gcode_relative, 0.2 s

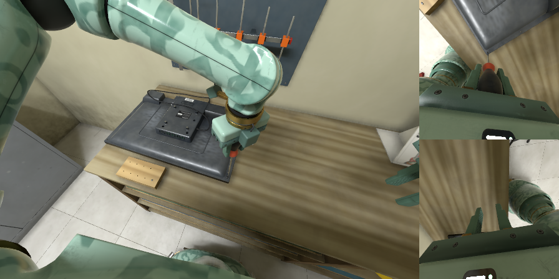R 355 -328 968, -1 1 -100, -100 0 1, 30. L 415 -3 928, 5 1 -100, 62 -79 2, 35. Base. Head 11 53. Camera 184 15 1262, 59 12 -80, 20 -98 0

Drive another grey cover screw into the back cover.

T2 G91 G1 X-0.1 Y0.2 Z1.1 A0.0 B0.0 C0.0 S0.0
